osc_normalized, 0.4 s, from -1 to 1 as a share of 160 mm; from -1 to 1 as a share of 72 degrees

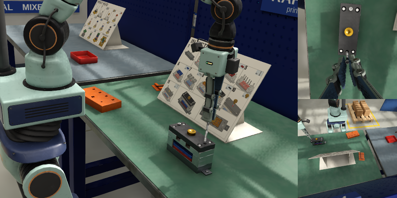R 363 -338 180, 1 0 -100, 94 33 1, 9. Base. Camera -236 -913 548, 52 76 -39, 84 -54 8

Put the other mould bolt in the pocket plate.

[0.000, -0.003, -0.032, -0.032, -0.010, 0.001, 1.00, 0.000, 0.000, 0.000]
